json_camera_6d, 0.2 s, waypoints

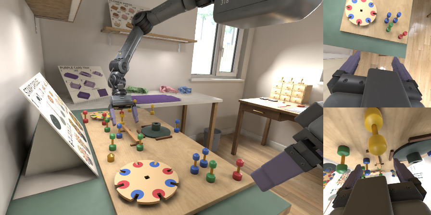R -163 62 777, 28 90 -34, 87 -8 49, 93. L 195 102 280, -32 69 66, 86 -8 50, 94. Base. Camera 335, 6 -97 -25
{"right": {"position": [-0.163, 0.062, 0.777], "rotation": [-0.416, 0.431, 0.800, 0.865, -0.083, 0.495], "gripper": 0.093}, "left": {"position": [0.195, 0.102, 0.280], "rotation": [-0.390, -0.724, 0.569, 0.865, -0.076, 0.496], "gripper": 0.094}, "base": [0.000, 0.000, 0.000]}

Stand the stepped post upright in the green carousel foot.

{"right": {"position": [-0.157, 0.081, 0.770], "rotation": [-0.416, 0.428, 0.802, 0.867, -0.078, 0.492], "gripper": 0.057}, "left": {"position": [0.195, 0.102, 0.279], "rotation": [-0.390, -0.724, 0.569, 0.865, -0.076, 0.497], "gripper": 0.094}, "base": [0.000, 0.000, 0.000]}
